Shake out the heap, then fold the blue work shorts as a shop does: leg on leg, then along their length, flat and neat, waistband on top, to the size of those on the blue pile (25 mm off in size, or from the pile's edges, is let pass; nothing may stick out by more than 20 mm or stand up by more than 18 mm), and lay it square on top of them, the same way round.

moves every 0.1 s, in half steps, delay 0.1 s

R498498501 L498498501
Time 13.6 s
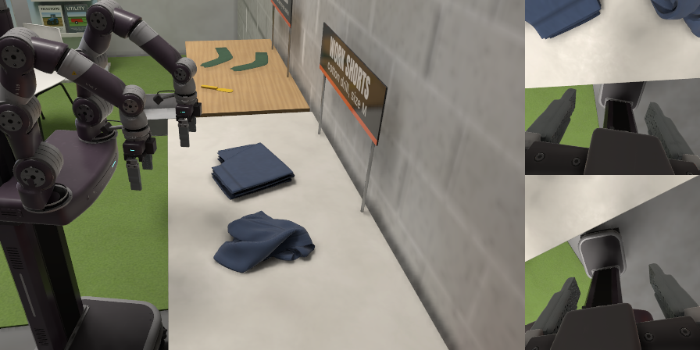C533 R422685532500600500492500400094e362594525 L445691602501600500491500400094e387598614

B502497502
B506490506
B513480511
B519470516
L504500490 B525461521
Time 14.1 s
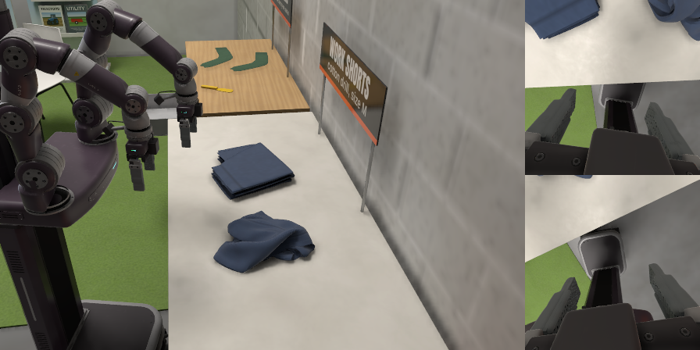C533 R425685529500600500495500400094e365594522 L447691600501600499494499400094e388598611

B530454526
B534448529
R502500499 B536445531
B537443532
B537444532
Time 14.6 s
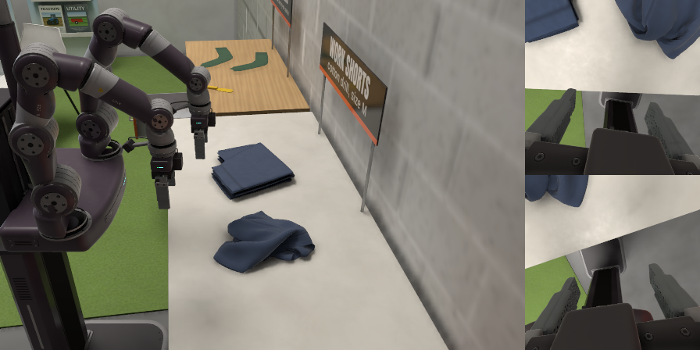C533 R445685509500600500505500400094e384594498 L459691582501600500503500400094e399598589

B536446530
B533450528
B528456525
B522464520
B517473515
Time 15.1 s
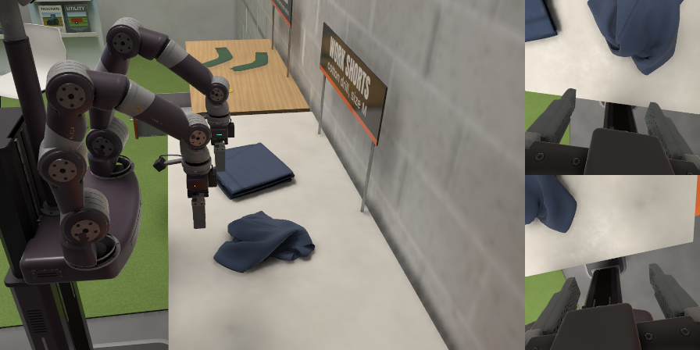C533 R467686492499600500515500401094e408594475 L474691566500600500514500401094e413598567

B511483509
hold
hold
hold
hold
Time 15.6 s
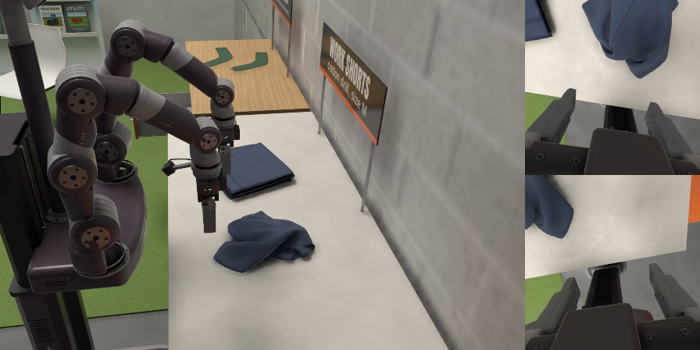C533 R471685490500600500517500401094e415594468 L477691563501600500516500401094e417598561

hold
hold
hold
hold
L499502503500500500496
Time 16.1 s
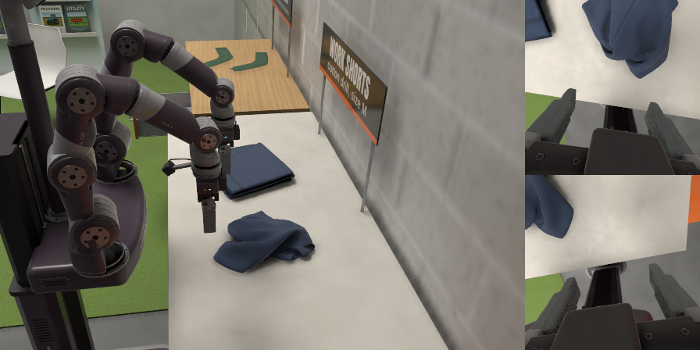C533 R471685489500600500517500401094e415594469 L477691563500600500516500401094e417598561

L507516512
L520532522500500500496
L530548533
L537560543500500500497
L542570550
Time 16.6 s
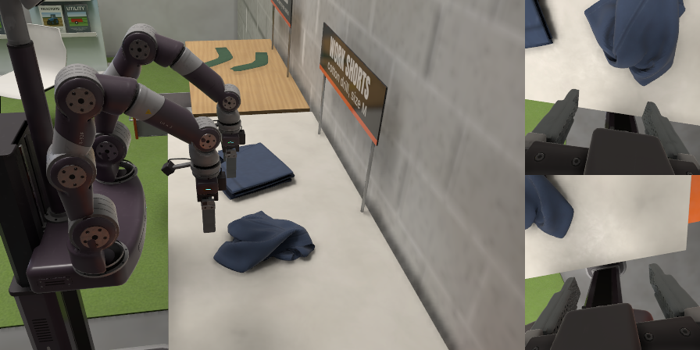C533 R471685489500600500517500401094e415594469 L482699568500600500516500401083e424600562

L548576554501498497496
L548580556501498497500
L548584554502500499496
L544584551
L539580545501500497497
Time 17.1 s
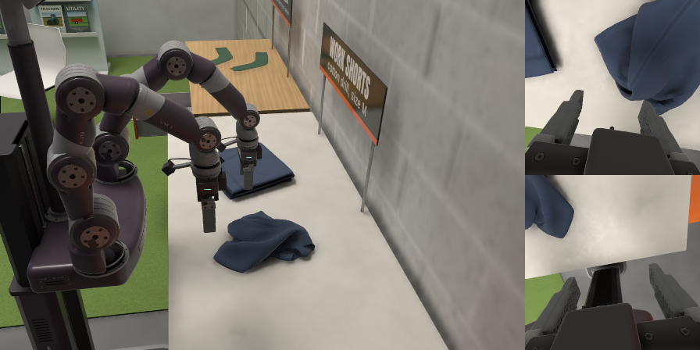C533 R471685489500600500517500401094e415594469 L494720582499600500516500401075e444614570

L532574537
L525568529
L518566519
L513562512
L510560509
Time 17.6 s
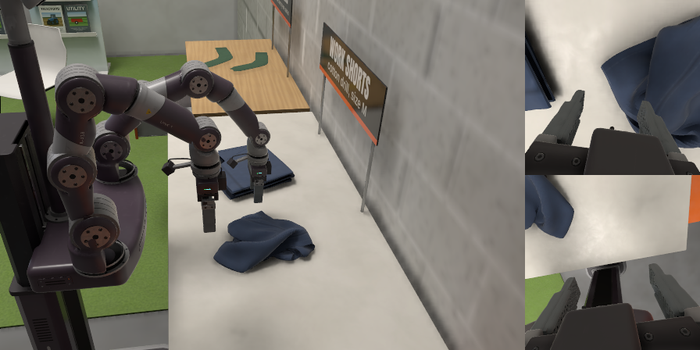C533 R471685490500600500517500401094e415594468 L502740590499600499516500401072e456630577

L509560507
L509556505
L506548504
L503538503
L501528502
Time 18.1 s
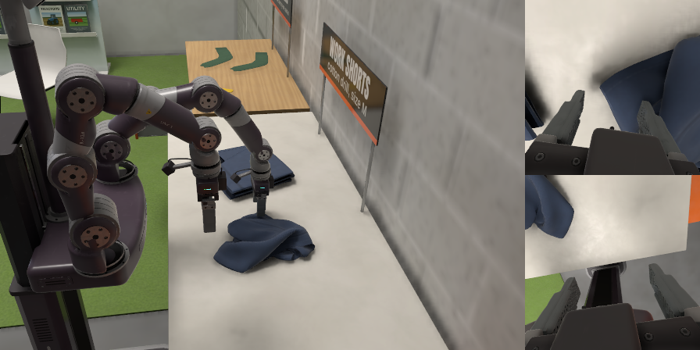C533 R471685490500600500517500401094e415594468 L504755592499600500516500401072e462642579

L501514502
hold
hold
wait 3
L497496497
hold
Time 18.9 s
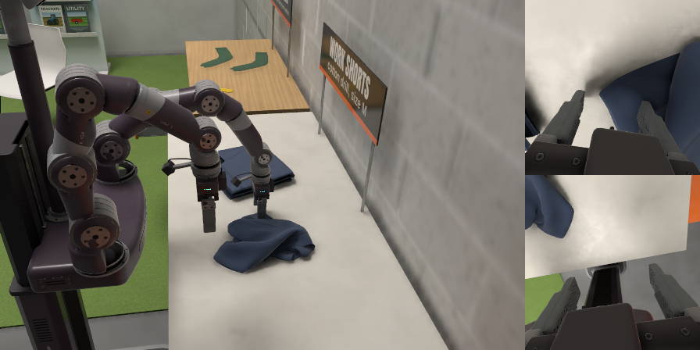C533 R471685489500600500517500401094e415594468 L504757592500600500516500401072e463645580

hold
hold
L500502500
L502506499
L503510497
L503512497
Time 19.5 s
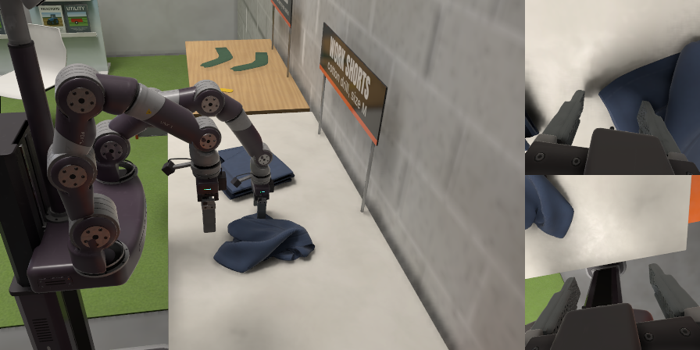C533 R471685489500600500517500401094e415594468 L505758592500600500516500401072e463646580

L502512499
L502508499
hold
hold
hold
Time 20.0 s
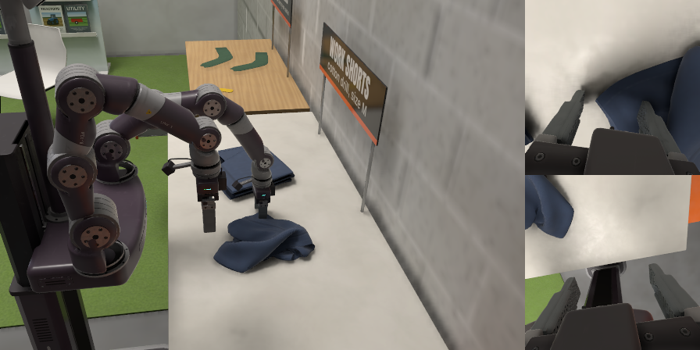C533 R471685489500600500517500401094e415594468 L505761592500600500516500401072e464648580

L497502499
L497504499
hold
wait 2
L499504498
L500506500
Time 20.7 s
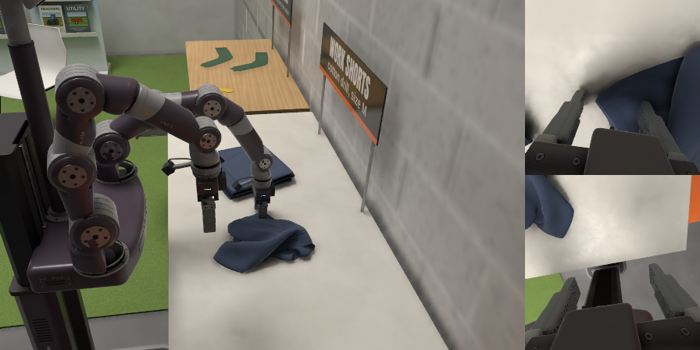C533 R471685489500600500517500401094e415594468 L505761592500600500516500401072e465649580

hold
hold
hold
L497504499502498499489
hold
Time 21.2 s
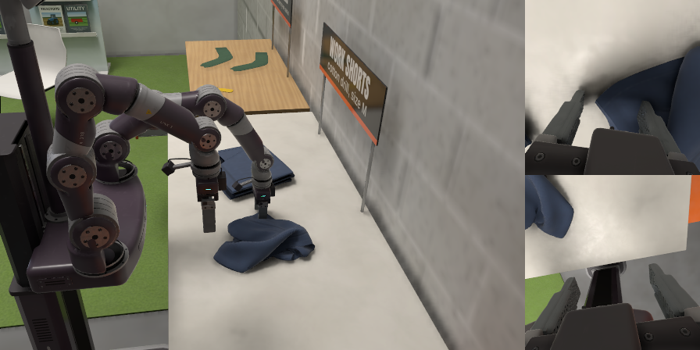C533 R471685489500600500517500401094e415594469 L505762592500600499516499401072e465649580

hold
hold
L498504501503500501490
hold
hold
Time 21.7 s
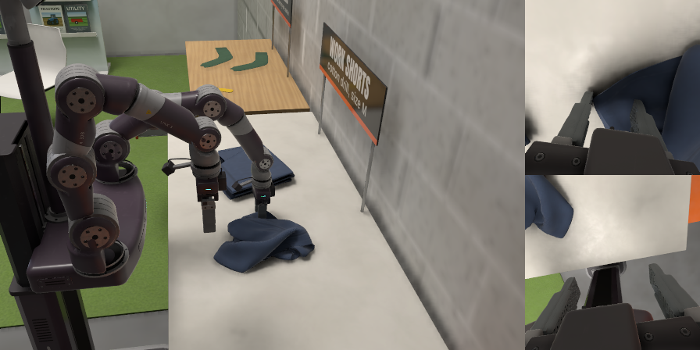C533 R471685489500600500517500401094e415594469 L506762591500600499517499401052e465649580

hold
L496504501502500499490
hold
L497504503502500499497
hold
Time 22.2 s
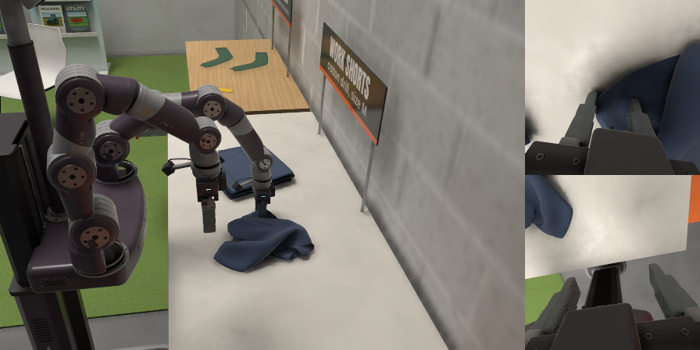C533 R471685489500600500517500401094e415594469 L506762591500600499517499401042e465649580

L496504501501500502490
L498504501501500502490
hold
hold
L496504501502500499490
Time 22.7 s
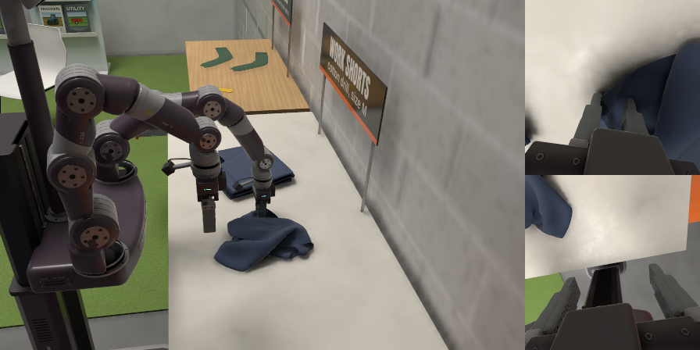C533 R471685489500600500517500401094e415594469 L506762591500600499517499402030e465649580

hold
hold
hold
L498504501502502499490
hold
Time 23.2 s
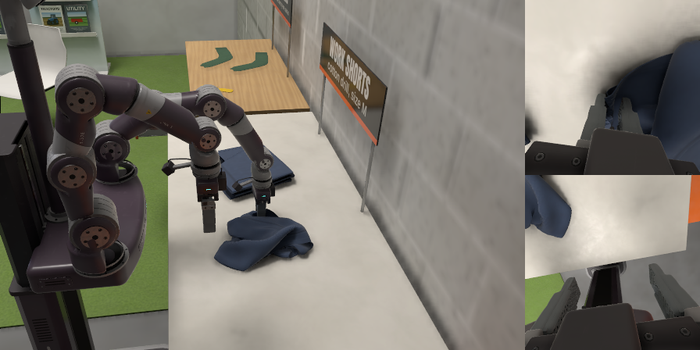C533 R471685489500600500517500401094e415594469 L506762591500600499517499402011e465649580

hold
hold
L497504503501500502495
L497504503501500502495
hold
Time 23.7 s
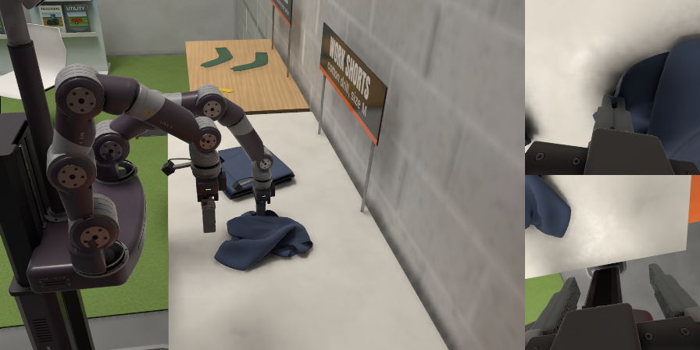C533 R471685489500600500517500401094e415594469 L505762591500600499517499401004e465649580

L498504501502500499500
hold
hold
hold
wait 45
L497490497501500497500
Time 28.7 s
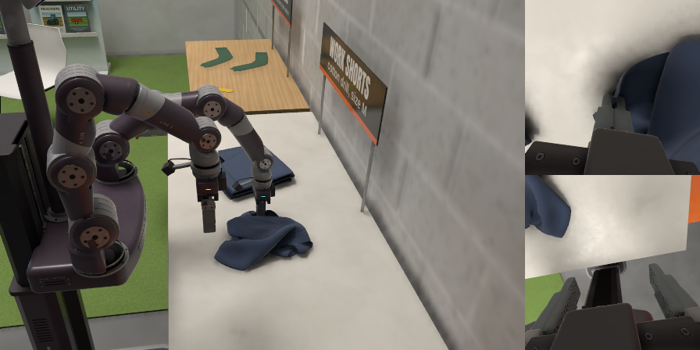C533 R471685489500600500517500401094e415594469 L506762591500600500517500401004e465649580

L495476493
L496458489500500496500
L497446486502500495500
L495438483501500493500
L496434480501500493500
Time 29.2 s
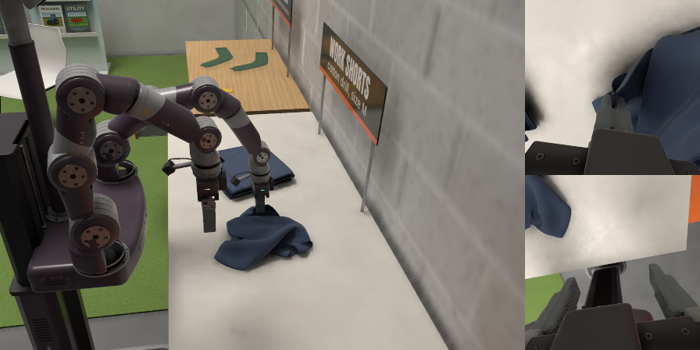C533 R471685490500600500517500401094e415594468 L505753589504600501517500401004e462641578

L496432480501500493500
L496430480501500493500
L497426475501502491500
R497500497501498497500 L498424473500504489500
R499500496503494497500 L498420468502504488500
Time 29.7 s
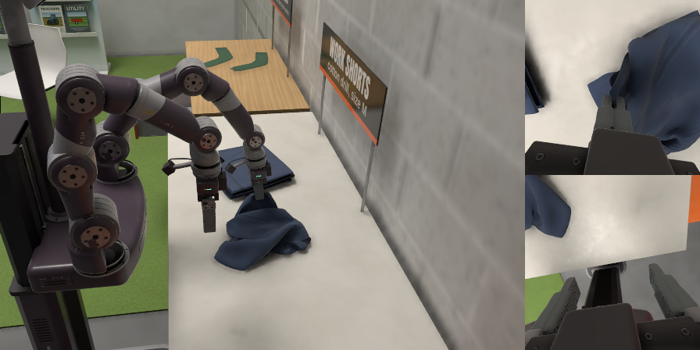C533 R471685489500600500517500401094e415594469 L504734583512599502516500401004e454626573

R498500494503492497500 L498416462501504487500
R500500494502488495500 L500410457502506484500
R499502492504486494500 L502406456501508482500
R499502492504484494500e490494496 L502404456501508480500
R499502492505484491500e490492496 L502404456501508480500e464470486
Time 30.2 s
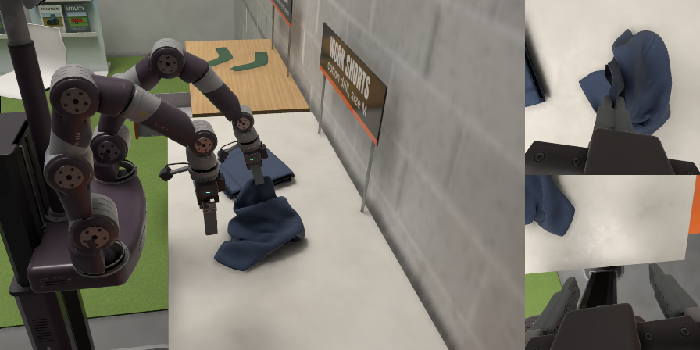C533 R471686488503600503527502404094e413594468 L504712573527596503511500401004e440611566

R501502491505482491500 L501404459501508480500e432460480
R500502489505480491500 L499404460503508480500e428466482
R498502490506478489500 L497406465501506482500e431470484
R497502488506478489500e483496496 L497408471501506482500e440472490
R499504487506478489500e487496499 L498410475500506483500
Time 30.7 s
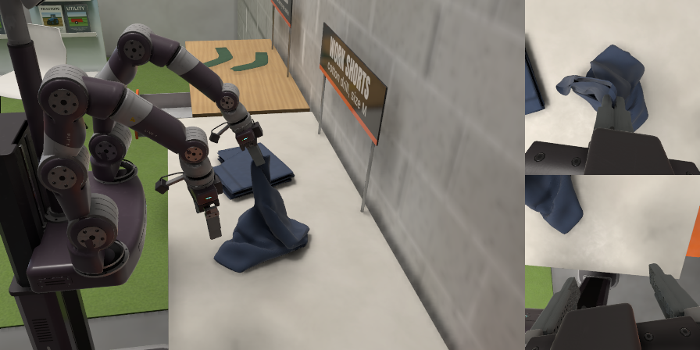C533 R472687486511599510544505410094e409594466 L504687563543590502505500400004e422600560

R500502489506478489500e487498499 L497410477500504483500
R500502489506478489500e487500499 L496410480500504483500
R497502488507476491500e490500502 L495406483499504481500
R497504488506476489500e492502501 L495402483499504481500
R498504490506478489500e493502503 L494402481501502482500
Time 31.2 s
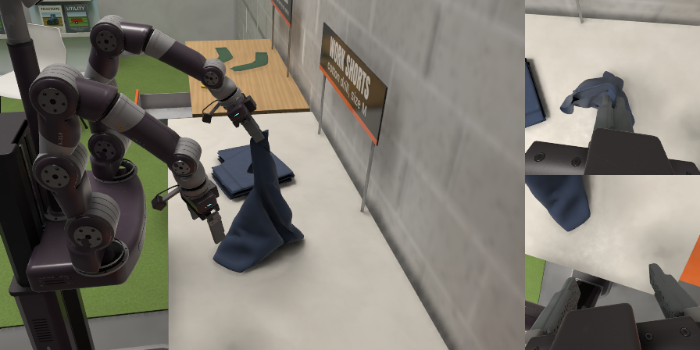C533 R472688483516597520563505422094e406593466 L504663558557582500501500400004e406595559

R500502489506478489500e497502503 L495402483501502482500
R500502489505478491500e499502503 L496404484499502481500
R498502490505478491500e501502504 L494408485500504483500
R499502492505480491500e503500503 L494414485500504483500
R499502492505484491500e505500502 L495418487500502485500
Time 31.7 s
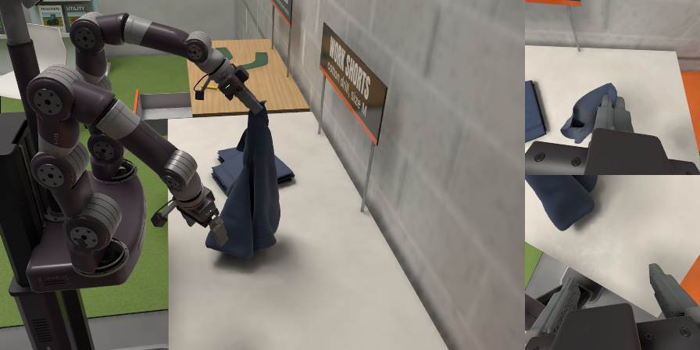C533 R472689480520593529577503437094e405594467 L502639553570572499498500400004e394593560

R497504493504484494500e505500502 L496426489498502486500
R498502494504486494500e504502500 L496434491499502487500
R500500496502488495500 L496444491500502489500
R500500496502492495500 L497454493501502491500
R499500496501494497500 L499466496500502494500
